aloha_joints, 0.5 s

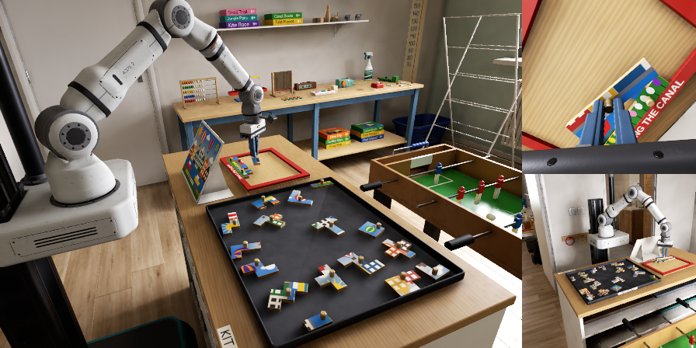R joints -24 49 89 0 42 74, 607 246 82, -1 0 -100, -77 -63 0, 10. Torso joints 552. Base. Camera 235 -861 536, 30 85 -42, 93 -36 -5
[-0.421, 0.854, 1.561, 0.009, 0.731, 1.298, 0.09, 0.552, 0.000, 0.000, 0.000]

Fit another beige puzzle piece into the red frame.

[-0.549, 0.936, 1.435, 0.017, 0.776, 1.146, 0.00, 0.552, 0.000, 0.000, 0.000]
